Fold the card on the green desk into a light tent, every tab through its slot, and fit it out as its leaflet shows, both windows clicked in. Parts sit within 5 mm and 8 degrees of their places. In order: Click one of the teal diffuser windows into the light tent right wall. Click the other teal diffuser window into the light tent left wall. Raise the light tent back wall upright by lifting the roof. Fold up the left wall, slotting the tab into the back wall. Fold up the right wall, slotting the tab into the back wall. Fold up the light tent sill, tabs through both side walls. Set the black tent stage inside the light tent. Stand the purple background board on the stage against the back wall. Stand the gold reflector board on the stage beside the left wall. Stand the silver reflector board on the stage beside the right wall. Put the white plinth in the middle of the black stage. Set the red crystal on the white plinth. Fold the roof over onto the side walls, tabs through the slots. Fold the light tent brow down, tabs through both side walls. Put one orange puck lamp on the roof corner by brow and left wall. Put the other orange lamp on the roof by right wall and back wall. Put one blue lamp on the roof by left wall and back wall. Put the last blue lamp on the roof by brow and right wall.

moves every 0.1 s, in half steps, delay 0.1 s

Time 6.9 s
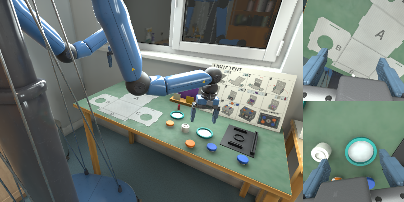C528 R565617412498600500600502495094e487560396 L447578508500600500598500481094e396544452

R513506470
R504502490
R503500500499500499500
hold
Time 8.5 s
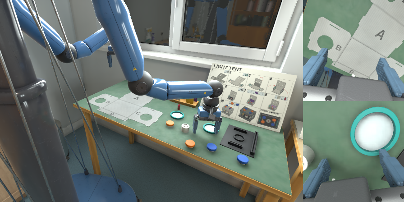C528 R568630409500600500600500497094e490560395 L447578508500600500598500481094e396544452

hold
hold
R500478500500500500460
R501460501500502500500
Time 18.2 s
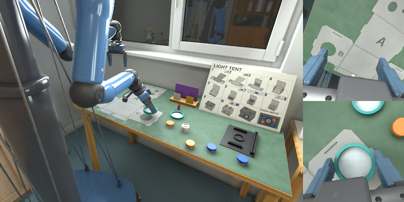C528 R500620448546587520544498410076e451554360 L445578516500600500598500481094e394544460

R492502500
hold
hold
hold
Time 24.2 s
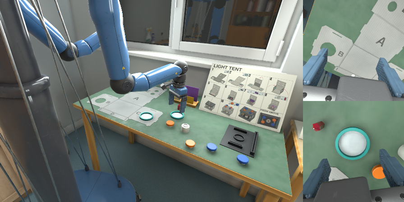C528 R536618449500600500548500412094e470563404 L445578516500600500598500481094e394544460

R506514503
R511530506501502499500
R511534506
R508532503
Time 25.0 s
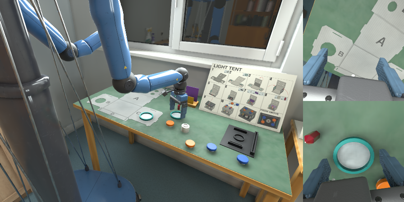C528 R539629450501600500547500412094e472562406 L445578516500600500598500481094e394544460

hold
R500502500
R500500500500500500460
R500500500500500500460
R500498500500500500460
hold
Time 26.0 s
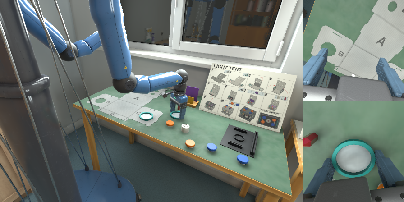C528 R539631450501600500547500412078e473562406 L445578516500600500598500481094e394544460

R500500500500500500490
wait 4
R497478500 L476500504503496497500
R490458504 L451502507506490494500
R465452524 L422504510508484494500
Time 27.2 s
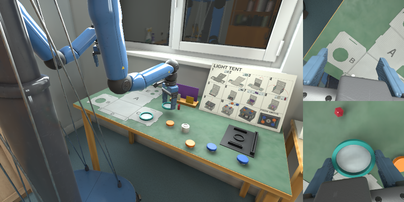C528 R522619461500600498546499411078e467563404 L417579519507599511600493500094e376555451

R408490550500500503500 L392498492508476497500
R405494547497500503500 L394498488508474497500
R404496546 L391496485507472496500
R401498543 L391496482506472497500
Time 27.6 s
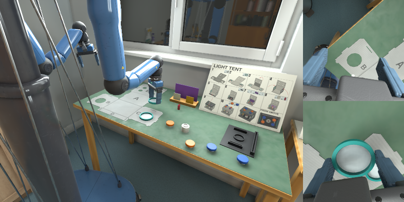C528 R504617470499600497546498411078e465563403 L397579517508598518598489516094e367559443

R401502540499498501500 L391496479507470499500
R401506537 L392494475507470499500
R400506536 L394494473506470500500
R398508531501498501500 L392492475507468501500
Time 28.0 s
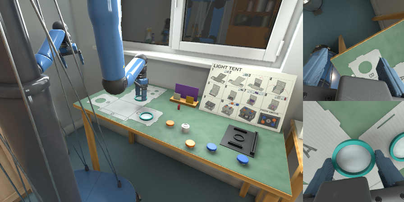C528 R482618479500600496547496412078e463563403 L373577512506597524592485537094e359562432

R397510530500498500500 L392492475508466503500
R397510527 L392492475508466503500
R397510527 L397492476507468504500
R397508527501500501500 L417494482507476504500
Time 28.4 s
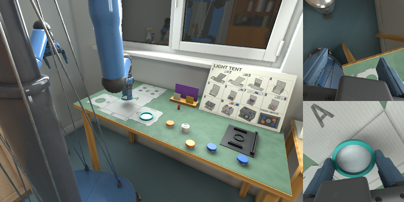C528 R459620485501600496548496412078e462563407 L349576506498595531580483558094e356563422

R397508524503500500500 L442496490506484503500
R395508523 L470498496503490503500
R395508523504500501500 L490498499500496503500
R395506523
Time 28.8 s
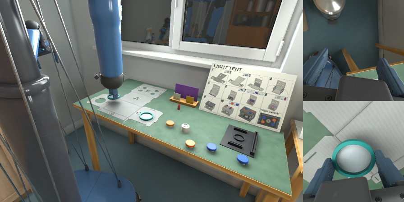C528 R437622490501600497548497412078e458562414 L338575504493594534573482566094e356563419

R401504523504502501500
R421500517504502501500
R445500513
R473500507 L500500500
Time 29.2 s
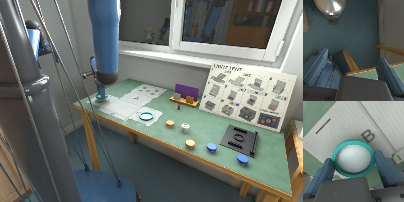C528 R416623494501600500547499412078e451559422 L338575504493594533573482566094e356563419

R492500503501500501500
hold
hold
R503516500
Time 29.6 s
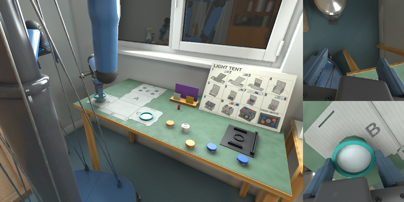C528 R415623494501600500547500412078e450559423 L338575504493594533573482566094e356563419

R504532501
R504534501
R503530500
R501520499
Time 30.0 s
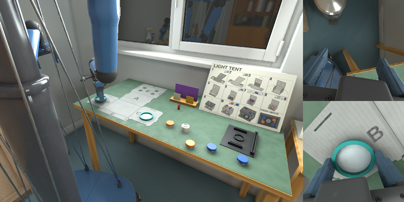C528 R416629494501600500547500412078e450559423 L338575504493594533573482566094e356563419

R500512500
hold
hold
R500508500500500500500
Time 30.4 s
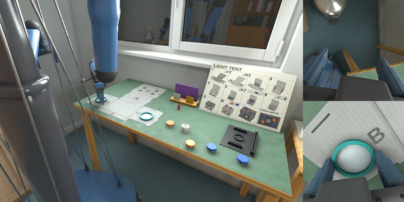C528 R416630494501600500547499412078e450559424 L338575504493594533573482566094e356563419

hold
hold
R500492500
R500478500
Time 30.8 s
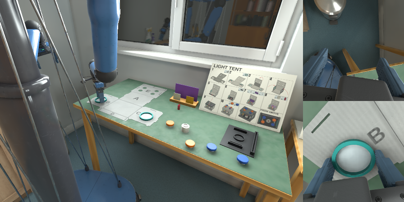C528 R416630494502600500547499412078e450559424 L338575504493594533573482566094e356563419

R501468501
R501470499
R500482497
hold
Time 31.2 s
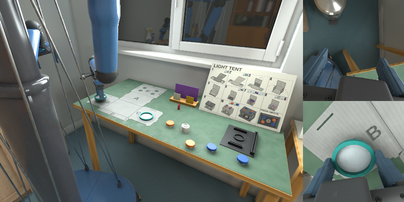C528 R416625494501600500547500412078e450559423 L338575504493594533573482566094e356563419

hold
hold
R499512501
R496526501499498501500
R497528500
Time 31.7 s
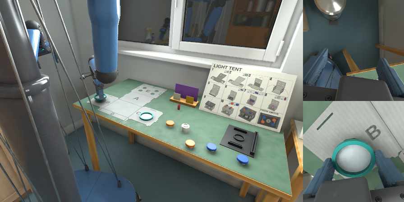C528 R416626494501600500547499412078e450559423 L338575504493594533573482566094e356563419

R499522501
R500516500
R500510500501500501500
hold
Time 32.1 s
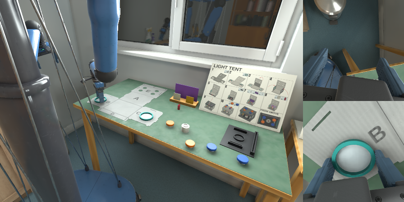C528 R415631495501600499548499412078e450559424 L338575504493594533573482566094e356563419

hold
hold
R500500500
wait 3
R500500500500500500516
hold
hold
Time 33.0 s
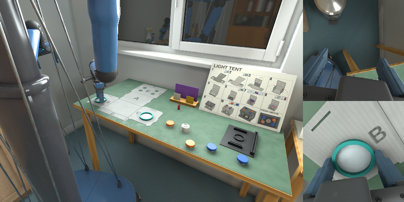C528 R415631495500600500548500412078e450559424 L338575504493594533573482566094e356563419

hold
hold
hold
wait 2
R501480499 L520512500497508497460
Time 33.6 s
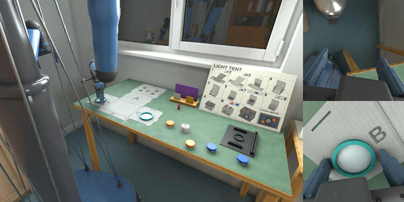C528 R415631495500600500548500412094e450559424 L338575504493594533573482566094e356563419

R508460500500500500462 L542524500496516496460
R540460514499498501500 L564538498493522493460
R572472529499496501500 L581548498491528492500
R592484535497494500500 L589550501491532489460
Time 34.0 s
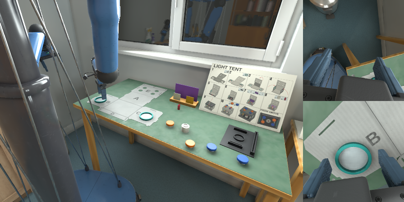C528 R424623498499600499549500413075e453559424 L351583504502596529582482554067e357563417

R599492536497492500500 L591548503493534487460
R601496535499492501500 L592544504496534484460
R602498534500490500500 L595542504496534484462
R603498529499490499500 L596538505499532484500
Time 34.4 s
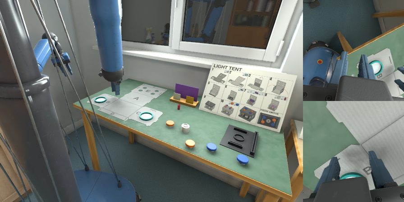C528 R443622505498600498554499416056e457559427 L369592505516596523591476535017e356563416

R603500527499490499500 L598534507500532483500
R606500527500488500500 L600532507500532480500
R606502524501484499500 L602530508500530477500
R605500525500482497500 L603528507500530477500
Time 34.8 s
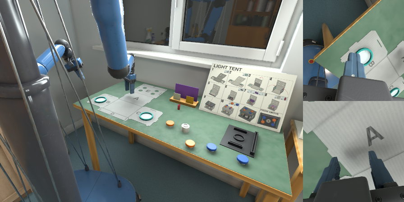C528 R466622511498600497561499421056e463557432 L391600506533593516593465513000e356563420

R605500522500482497500 L603526504500528477500
R606500521501480499500 L605524503500526475500
R605500520503476500500 L605526500501524473500
R605498520504474499500 L602530494499524473500
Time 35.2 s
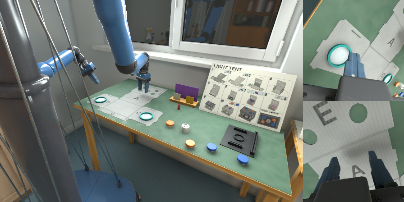C528 R493623516499600498574499433056e473552441 L417607507553584505585447492000e359563428

R599498520504472499500 L596536488496522473500
R578498515504476499500 L581550479491518475500
R554498511501484499500 L562560469487514479500
R527498504501492499500 L538552470489510486500
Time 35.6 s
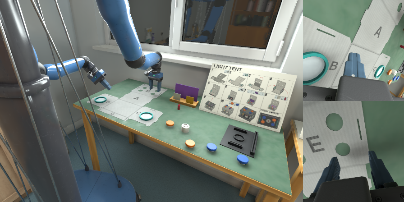C528 R509623519499600500584501446056e480548446 L433616503566575493574434485000e362562433

L517538477491506492500
L506520486
hold
R500500500
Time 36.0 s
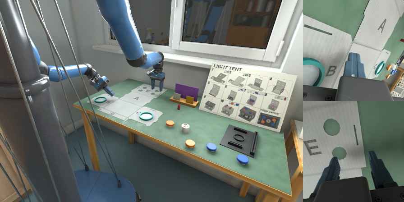C528 R511622520500600500585500448056e482547447 L437623499569571487569429486000e364561436

hold
R500502500 L500502500
R500516500 L499512501500502500500
R499534499499500499500 L499524501
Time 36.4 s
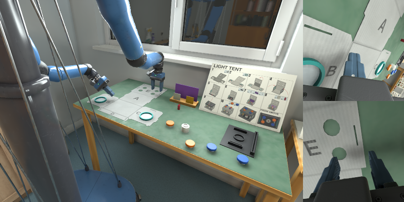C528 R511623520500600500585500448056e482547447 L437624499569571486569429486000e364561436

R499540499 L500526503
R500534500 L500522503
R500526500 L500516500
R500516500 L499512499
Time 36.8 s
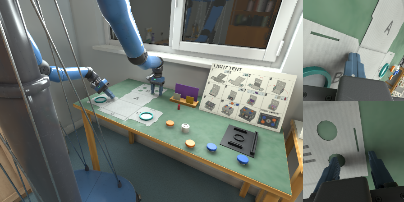C528 R511631519500600500585499448056e483545450 L437629499569571486569429485000e365561439

R500508500
hold
L500500500
hold
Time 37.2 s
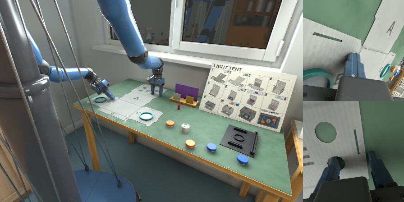C528 R511633520500600500585500448056e483544451 L437630499569571486569429485000e365561439

hold
L500502500
L500504500
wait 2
R500502500500500500460
R500502500500500500460
R500502500500500500460
hold
R500502500500500500460
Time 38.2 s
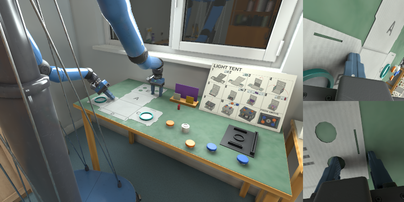C528 R511633520500600500585500448048e483544451 L437630499570570486569429485000e365561439

R500502500500500500460
R500502500500500500460
R500502500500500500460
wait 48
R500492500
R499474499
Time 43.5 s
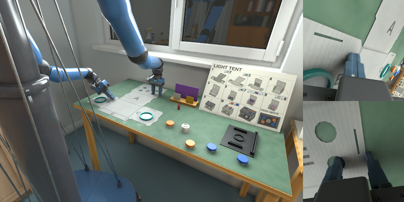C528 R511632519500600500585499447046e483544451 L437630499569571486569429485000e365561439

R497454497
R494434492503500500500
R489426483
R483426475
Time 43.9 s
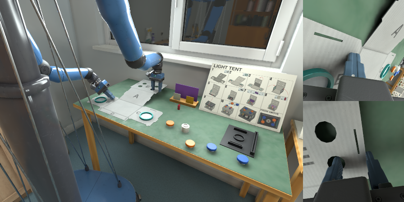C528 R510621518502600501585499447045e481548445 L437630499570570486569429485000e365561439

R479430468500498500500
R474436460
R472444455500498503500
R469450449
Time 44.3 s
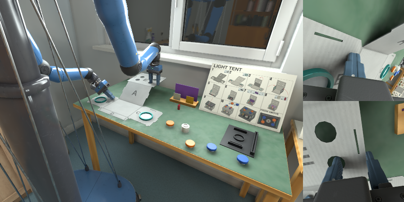C528 R505604509503600503585500447045e475556433 L437630499569571486569429485000e365561439

R464456445499498501500
R463464441500498500500
R460472438
R457482435500498500500
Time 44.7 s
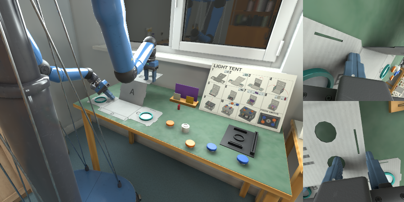C528 R498596498503600505585500447045e471559425 L437630499569571486569429485000e365561439

R459492434
R457500432500498500500
R463506441
R472510455499498499500
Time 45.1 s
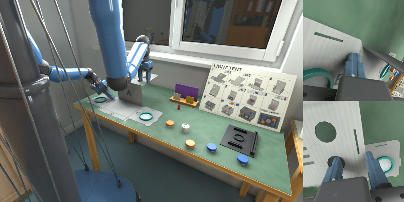C528 R489594484503600506585500447045e466562410 L437630499569571486569429485000e365561439

R483508475503498497500
R496502493508498494500
R503494506514498491500
R506490511520498486500
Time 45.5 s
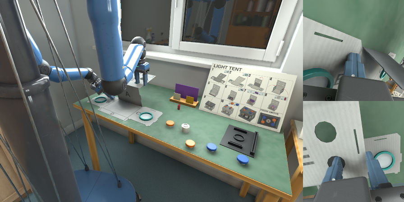C528 R486594479506599510585500447045e463563401 L437630499570571486569429485000e365561439

R507488513525498483500
R507486513528498483500
R507486513527498484500
R506486511525498483500
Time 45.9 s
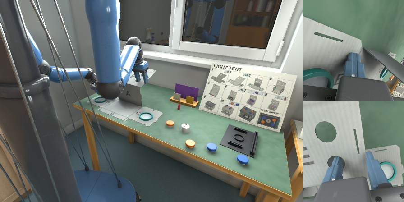C528 R488591481518594529585500447045e461563393 L437630499569571486569429485000e365561439

R506488511527498482500
R504490510528498483500
R503490508527498484500
R504492510527498484500
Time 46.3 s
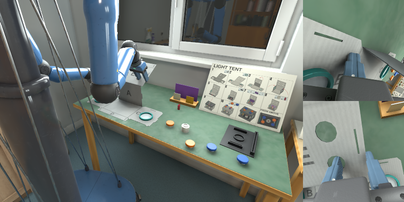C528 R489588484530582549585500447045e459561379 L437630499569571486569429485000e365561439

R504494507524498484500
R503496506518500487500
R501500504511500491500
R500502503
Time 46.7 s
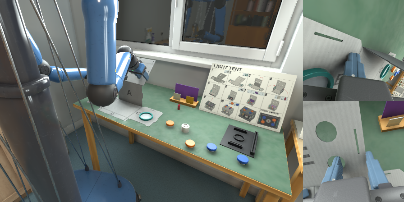C528 R490586485537571560585500447045e459559372 L437630499569571486569429485000e365561439

hold
R500504503500500500500
hold
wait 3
L500482500
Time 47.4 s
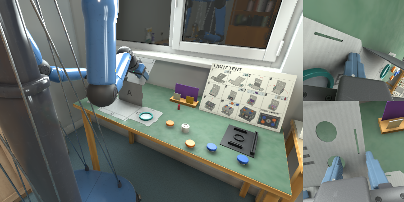C528 R490586485537571560585500447045e459559371 L437630499569571486569429485000e365561439

L494462503
L470458521
L441464540
L424474551
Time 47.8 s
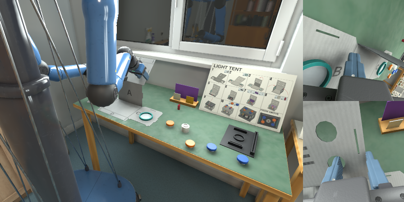C528 R490586485537571560585500447045e459559371 L432623502569571486569429485000e364561438

L417486555
L415490557
R500504500 L417492558
R504504496501500504500 L422508553
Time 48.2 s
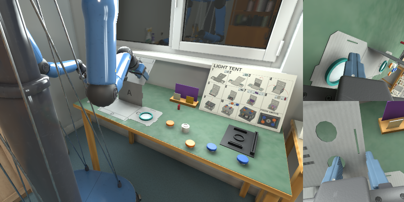C528 R490586485537571560585500447045e459559371 L414620514570571486569429485000e361560444

R510504493504500507500 L434526544
R514504491504500510500 L460536526
R516504493504500510500 L486538509
R516502493506500508500 L499526501
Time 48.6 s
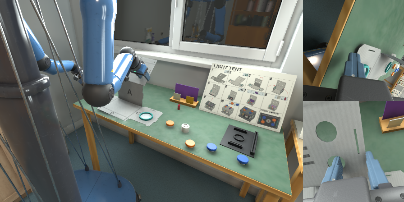C528 R492586483533571562585505448045e457558370 L402626522570570486569429486000e358556455

R514502491504502507500
R508502494501502504500
hold
hold
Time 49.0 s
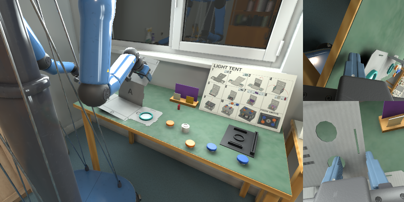C528 R494586482531570564585510448045e453558369 L402628522569571486569429485000e358555456

hold
hold
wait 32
L511506494
L523510489
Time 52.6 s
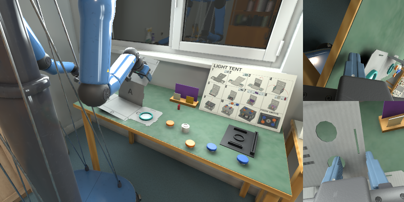C528 R494586482531571564585510448045e453558369 L403628522569571486569429485000e358555456

L527510484499500501500
L525506486
L523504486
L520498489
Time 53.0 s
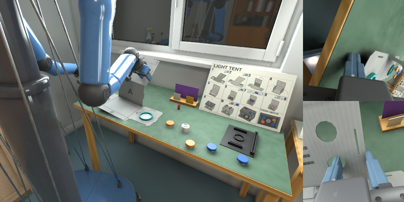C528 R494586482531571564585510448045e453558369 L408630519569571486570430486000e360556455

L513482493
L507464496
R500502500 L513446490
R496502501499500499500 L524434484
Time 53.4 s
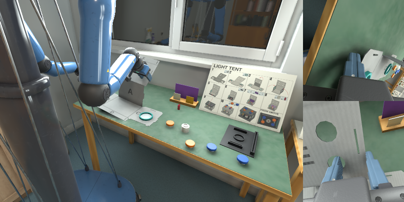C528 R494586482531571564585510448045e453558369 L411624517569571486570430486000e360558451

R492502506499500496500 L537434477
R489504509496500493500 L545438472
R486504509494500494500 L552446467
R486504509496500493500 L558454464
